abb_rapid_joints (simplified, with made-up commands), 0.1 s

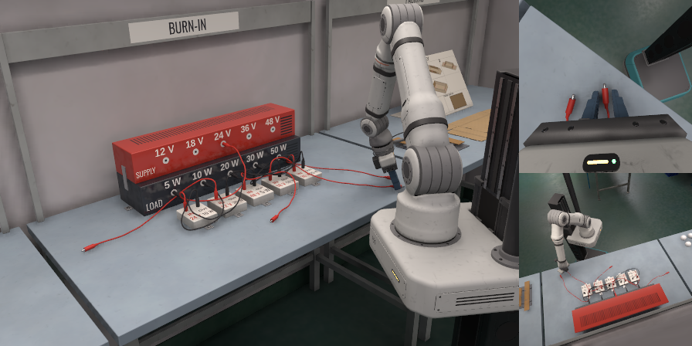R joints 92 38 119 -39 35 139, -33 -434 15, -36 9 -93, 26 96 -1, 23. Torso joints 484. Base. Camera 547 1020 708, -8 -92 -39, -99 10 -4
MoveAbsJ [91.6,37.7,119.1,-39.4,34.7,138.7], v10, fine, tool0;
g_MoveTo 22.7;
Set_torso [483.9];
Set_base [0.0,0.0,0.0];

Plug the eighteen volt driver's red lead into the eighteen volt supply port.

MoveAbsJ [91.6,38.0,119.1,-39.6,34.5,138.9], v20, fine, tool0;
g_MoveTo 0.6;
Set_base [0.2,0.0,0.0];
